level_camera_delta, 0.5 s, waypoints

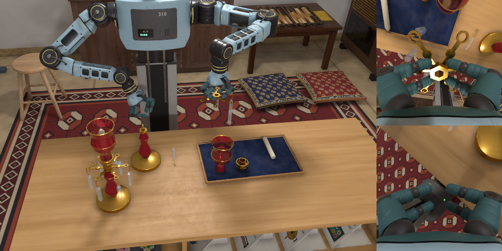R -183 1031 1363, 46 87 -18, -64 19 -74, 20, tips 19 -18 109, 19 18 109, -19 18 109, -19 -18 109. L 119 855 1247, -3 100 -1, -92 -3 -39, 21, tips 19 18 109, 19 -19 108, -19 -18 109, -19 18 109. Base. Camera 1118, 0 62 78, 100 -1 0

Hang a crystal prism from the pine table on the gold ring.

R479502477500496507501t500500500i500500500m500500500r500500500 L505500505500503500485t500491494i500513492m500513491r500489493 B500500500
